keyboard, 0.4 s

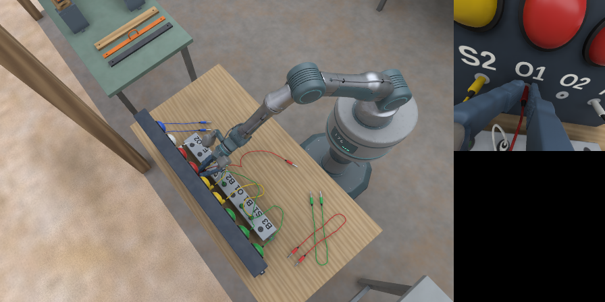R -239 1230 374, -77 42 -49, -54 0 84, 11. Base. Camera 1382, -9 93 36, 100 9 0

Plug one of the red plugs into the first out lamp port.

> d1 r1 w2 z12
